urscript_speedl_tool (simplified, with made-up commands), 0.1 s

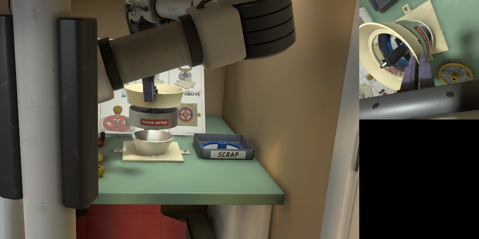R -60 196 986, 5 92 39, -12 39 -91, 5. Base. Camera 1221, 1 25 97, 100 -6 0

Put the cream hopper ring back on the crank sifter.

speedl(in_tool([-0.001, 0.025, 0.057, 0.03, 0.00, 0.00]), a=5)
rq_move(249)
set_base([0.000, 0.000, 0.00])
